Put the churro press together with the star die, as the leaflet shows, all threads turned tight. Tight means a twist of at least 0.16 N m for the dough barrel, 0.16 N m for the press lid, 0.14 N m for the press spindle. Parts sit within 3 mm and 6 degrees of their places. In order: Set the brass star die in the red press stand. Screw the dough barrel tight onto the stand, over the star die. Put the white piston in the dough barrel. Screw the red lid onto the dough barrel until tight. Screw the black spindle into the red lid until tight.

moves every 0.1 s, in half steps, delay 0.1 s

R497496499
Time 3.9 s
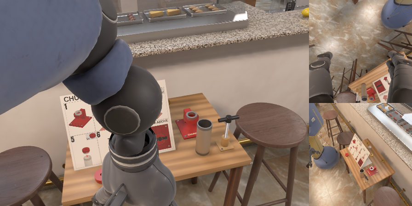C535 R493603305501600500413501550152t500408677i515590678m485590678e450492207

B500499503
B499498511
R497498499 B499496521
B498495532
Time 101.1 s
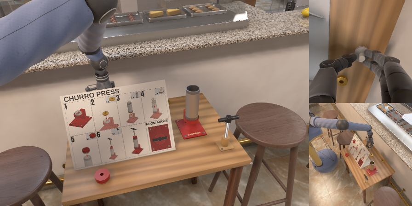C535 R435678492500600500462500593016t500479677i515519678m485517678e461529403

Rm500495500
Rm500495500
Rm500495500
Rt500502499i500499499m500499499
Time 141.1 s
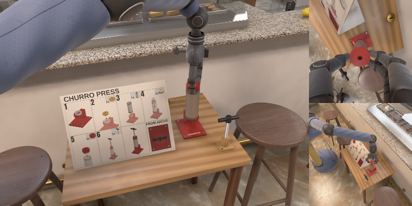C535 R536628465500600500526500597047t500460676i515531678m485529678e480519369

R493496492500492500500t500499500i500501500m500501500
R495496494500488500500t500497500i500501500m500501500
R495496496500476500500t500496500i500502500m500502500
R495498496500460500500t500496500i500502500m500502500
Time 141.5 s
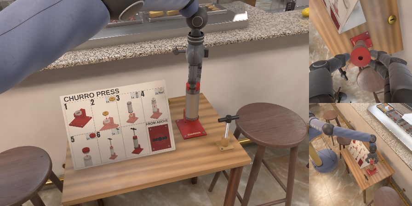C535 R535628465501600500520500598051t500459676i515534678m485532678e480518368

R496498495502430501500t500499500i500502500m500502500
R499496494502404501500t500502500
R501496496500392500500
R498496496500388500500e464468538
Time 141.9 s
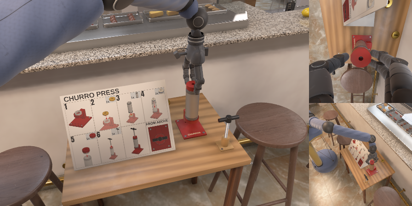C535 R535628465500600500472500596056t500457676i515536678m485535678e477513370

R498496496502388501500
R498496496502388501500i500499499m500500499
R501496496502388501500m500499499
R501494496503388500500
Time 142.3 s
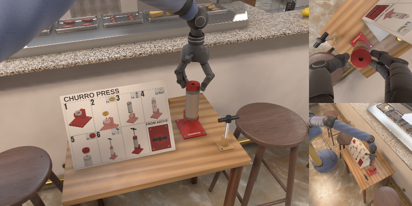C535 R535628465500600500410500544055t500458676i515537678m485536678e469504375

R498496496503388500500i500499500
R498496496503388500500m500497500
R500494497503390500500
R500496497502390501500m500497500
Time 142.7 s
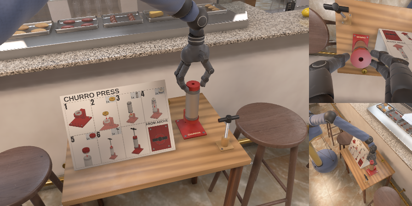C535 R535628465500600500407500462055t500458676i515537678m485536678e461498380

R500496497502388501500
R500496497503388500500e469504544
R500494497503388500500
R498494496503390500500
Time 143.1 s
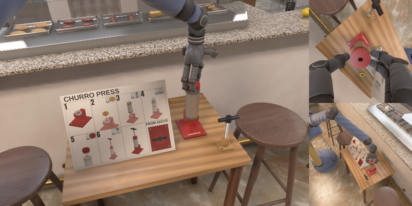C535 R535628466500600500465500406054t500458676i515536678m485535678e453494387

R498496496502390501500m500498500
R498496496502390501500i500501500m500499500
R500496497502390501500i500504500m500506500
R499496494502392501500
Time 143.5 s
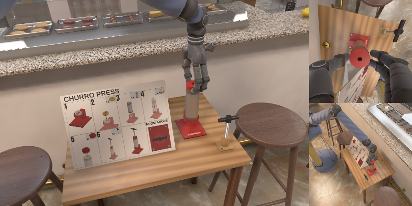C535 R535628466501600500545499411054t500458676i515536678m485533678e446494395

R499494494502408501500
R498494496502430501500
R498496496502462501500
hold
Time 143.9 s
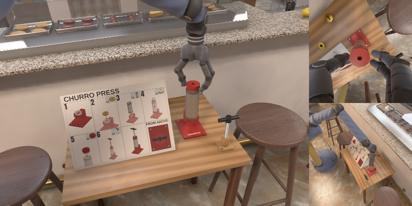C535 R535628466501600500592499460059t500458676i515540678m485539678e441496402

hold
R498496496500500500500
hold
Rt500504500i500496500m500496500
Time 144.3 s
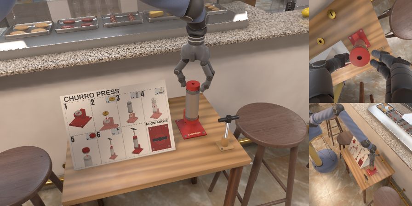C535 R535628465500600500594500465059t500458676i515540678m485539678e441497402

hold
Rt500499500i500496500m500496500
Rt500499500i500496500m500496500
Rt500499500i500496500m500496500
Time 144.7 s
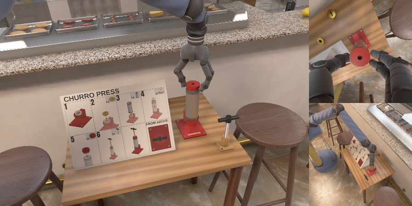C535 R534628465500600500594500465054t500459676i515535678m485535678e441497402

Ri500496500m500496500
Ri500496500m500496500
Ri500496500m500496500
Ri500501500m500496500
Ri500501500m500496500
Rm500500501
Rt500504499i500496499m500498499
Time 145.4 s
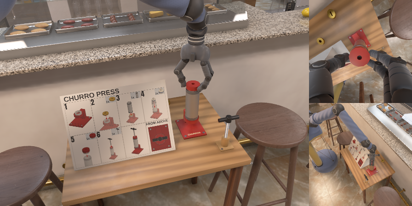C535 R535628465500600500594500465048t500459676i515531678m485529678e441497402

R498498499t500509499i500493499m500494499
Rt500512498i500490498m500491497
R498496499500504500500
R498496499500524500500t500512498i500491498m500491498
R498496499500548500500
R498498499500576500500i500491498
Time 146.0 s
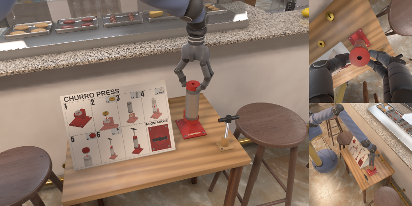C535 R535628465500600500589500454046t500461676i515530678m485528678e442496401

R500498500501598498500
R500498500500608497500
R502498501498610499500
R503498502498610499500
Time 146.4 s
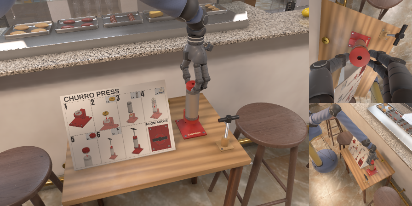C535 R534628465500600500538500407046t500461676i515530678m485528678e447494394

R504498501500610497500
R506498499500610497500
R507498498498610499500t500510498i500489498m500489497
R507500498498610499500
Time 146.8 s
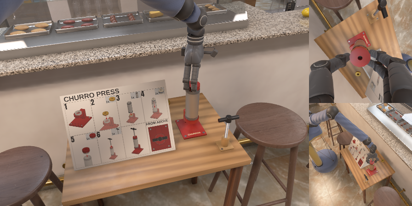C535 R534628466500600500459500409046t500462676i515531678m485529678e454494387

R505500496498610499500
R505498494498610499500
R505500494498610499500
R503500492497610498500
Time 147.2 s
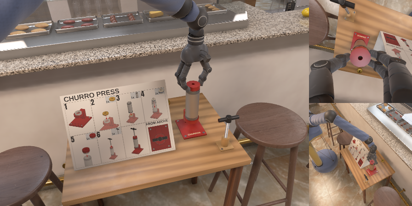C535 R534628466499600501406500467046t500462676i515532678m485529678e461498380

R503498492497610498500e530542493
R502500491498612499500e532544494
R500498490498612499500
R500498490498610499500
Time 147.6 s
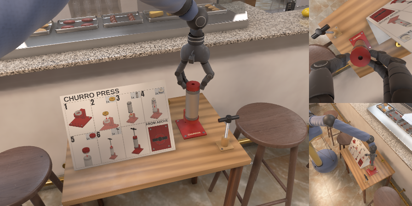C535 R535628466500600501411499546046t500462676i515532678m485530678e469503375

R500498490498608499500
R497498490497592500500
R496500492497572500500
R496498492497540500500
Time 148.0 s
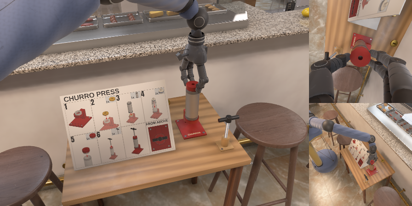C535 R535628465500600501463499593046t500462676i515532679m485530678e476511370

R496498492498514499500
hold
hold
R496498492497524500500
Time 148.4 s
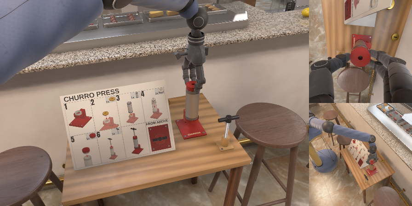C535 R535628465500600501475499597046t500462676i515532679m485529678e477513369

R496498492497546500500
R495498494498550499500
R493498492500544500500
R493498492499540502500
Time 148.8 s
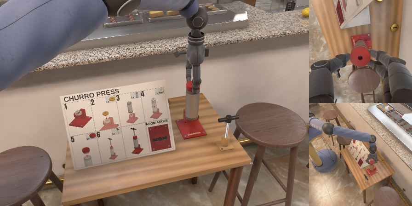C535 R536628465501600501507499600046t500462676i515532678m485529678e480517368

R495498494497540500500
R494498495497538500500
R492498494500532500500e502520517
R492498494500520500500
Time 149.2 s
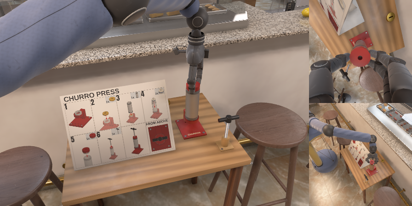C535 R536629465500600500531500595046t500462676i515531678m485529678e481520368

hold
hold
R494498495499512502500e491506521
R494498495499526502500e490504523
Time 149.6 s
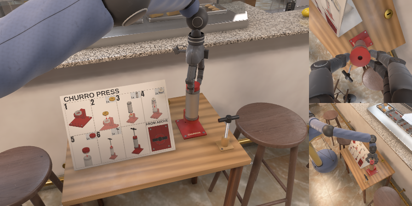C535 R536629465500600501537499593046t500462676i515531678m485529678e481520368

R492498494498532499500e495510519
R491498496500532500500e501518516
R492498497499532502500e495514519
R492498497499528502500e491506521
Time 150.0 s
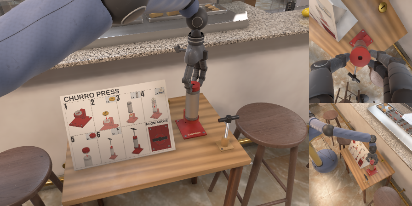C535 R536629465501600501558499582046t500462676i515531678m485529678e481520368

R492498497500518500500e493504520
hold
R492498497
hold
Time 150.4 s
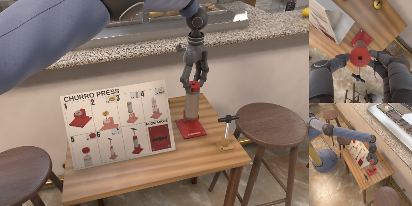C535 R536629465501600500566499575046t500462676i515531678m485529678e480518368

R498496496500500500500
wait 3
R498496496
hold
hold
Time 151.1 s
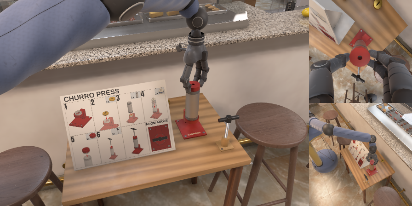C535 R536629465501600500566499575046t500461676i515531678m485528678e480518368

hold
Rt500510498i500490497m500490497
R494498495500498500500t500505499i500495499m500495499
R491498496499496502500t500499500i500501500m500501500
R491498496499492502500t500498500i500501500m500502500
R492498497500488500500t500497500i500502500m500502500
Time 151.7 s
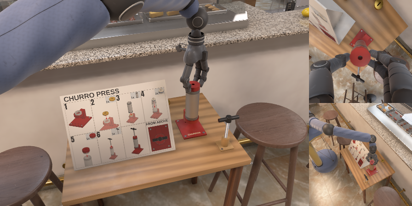C535 R535629465500600500565500576048t500461676i515533679m485530678e480518368

R495498496500476500500t500496500i500503500m500502500
R496498495500462500500t500496500i500508500m500509500
R498496496502444501500t500499500m500510499
R498496496502430501500t500502500i500504499m500509499
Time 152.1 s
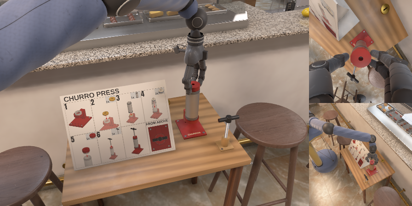C535 R535629465500600500540500592060t500456676i515540679m485539678e478515369

R499496494500428500500t500502500m500502499
R498496496500438500500m500499500
R498496496500462500500e486496522
hold
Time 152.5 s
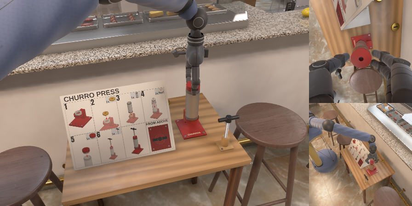C535 R535629465500600500498500600060t500458676i515541678m485541678e474510371

hold
hold
Rt500504500i500496500m500496500
Rt500505500m500495500
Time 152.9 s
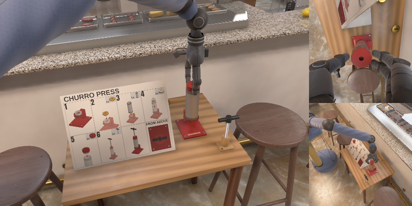C535 R535629465500600500497500600059t500458676i515540678m485540678e474510371

Rt500505500i500496500
Rt500505500i500496500m500495500
Rt500499500i500496500m500495500
Rt500499500i500496500m500500501
Rt500503499i500499500m500499500
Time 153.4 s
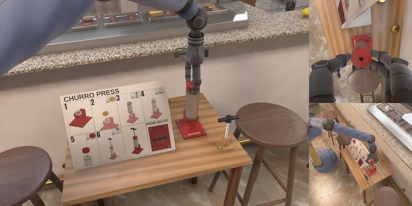C535 R535629465500600500497500600050t500462677i515535678m485535678e474510371

Rt500510498i500497499m500496499
Rt500514497i500493499m500492498
Ri500492498m500491498
Rt500512497i500491498m500491498
R497496498500512500500t500512497
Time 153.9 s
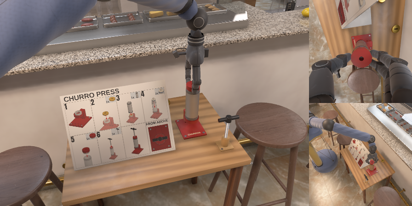C535 R535629465500600500497500600047t500464676i515535678m485534678e474510371

R497496498500524500500m500491498
R497496498500530500500
R498496499500532500500
R498496499500532500500
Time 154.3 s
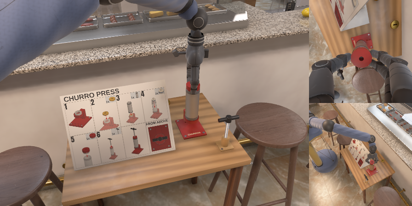C535 R535629465500600500512500599047t500464676i515534678m485534678e476512371

R497496498500528500500
R497496498500518500500
hold
hold
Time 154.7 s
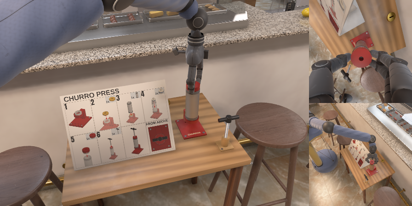C535 R535629465500600500531500595047t500464676i515534678m485534678e477515370

R498496499501514498500
R498496499501526498500
R497496498500530500500
R498496499500530500500
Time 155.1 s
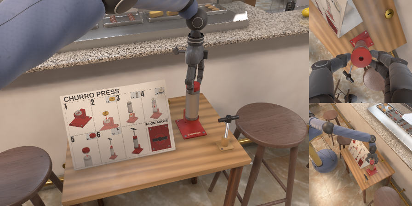C535 R535629465500600500540500592047t500464676i515534678m485534678e478516369

R498496499500532500500e502520514
R497496498500530500500
R497496498500518500500
hold
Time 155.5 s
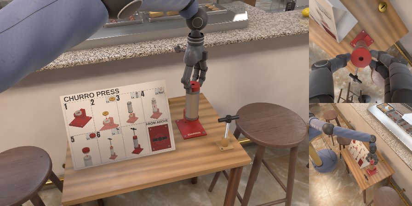C535 R535629465500600500561500579047t500464676i515534677m485533678e480518369

hold
R498496499501498498500t500510498i500495499m500494499
R498496499501496498500t500503500i500498500m500498500
R498496499500492500500t500499500i500501500m500501500
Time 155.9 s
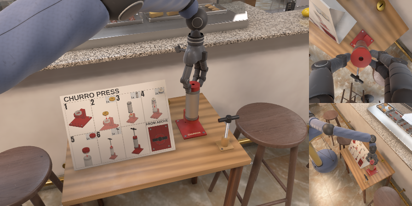C535 R535629465500600500561500579048t500463676i515534678m485533678e480518369

R500496497500486500500t500498500i500502500m500502500
R498496496500476500500t500497500i500504500m500504500
R498496496500460500500t500498500i500504500m500504500
R499496494503436500500t500498500
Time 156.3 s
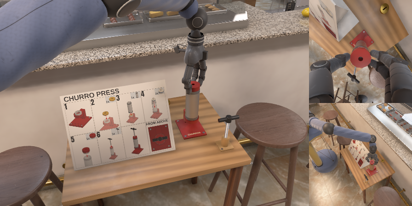C535 R535629465500600500549500587054t500460677i515537678m485536678e479517370

R498496496503414500500t500499500i500502500m500503500
R499494494502404501500i500502500e471472528
R498496496500402500500
R498496496500402500500m500501500
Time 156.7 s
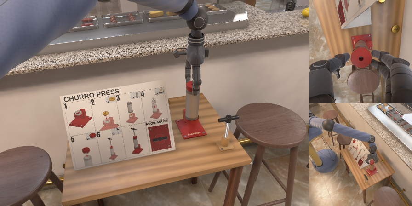C535 R535629465500600500488500599058t500459677i515539678m485539678e474510371

R498496496502402501500
R501496496502402501500
R502496497503404500500
R500496497503414500500
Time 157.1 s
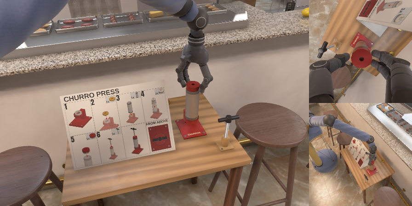C535 R535629465500600499424500565058t500459677i515540678m485540678e468503376

R500494497502432501500
R498496496500462500500e487504523
R498496496501488498500
R497496498
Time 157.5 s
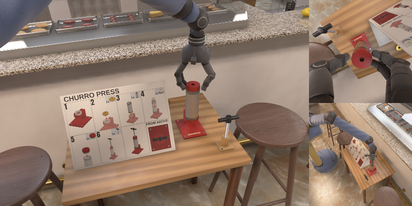C535 R535629465500600499404500529058t500459677i515540678m485540678e463499379

hold
Rt500504500i500496500m500496500
Rt500505500m500495500
Rt500505500i500496500m500499500
